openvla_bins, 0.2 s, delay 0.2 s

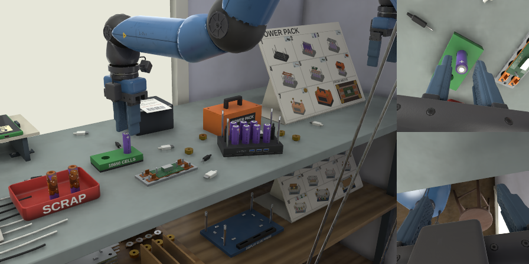R 541 -212 1192, 0 93 36, 80 -22 56, 94. L -168 -11 963, 0 94 35, 79 22 -57, 32. Base. Camera 417, 0 -93 -36

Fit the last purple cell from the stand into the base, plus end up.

128 128 128 128 128 128 255 128 129 128 128 128 128 87 128 128 128
